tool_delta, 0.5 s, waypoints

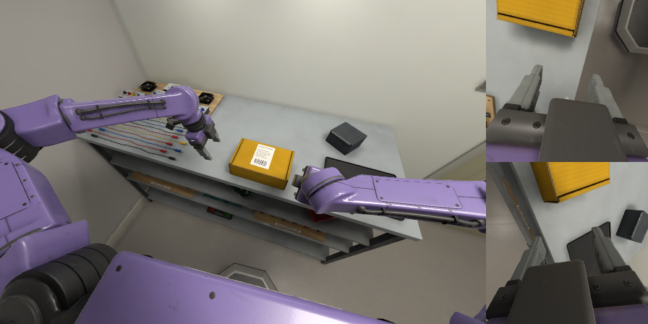R 189 467 269, 13 82 56, 33 -56 76, 70. L -113 465 415, 22 97 10, -31 17 -94, 70. Base. Head 13 53. Camera 1477, 0 80 60, 100 0 0

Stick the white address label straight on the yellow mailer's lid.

done
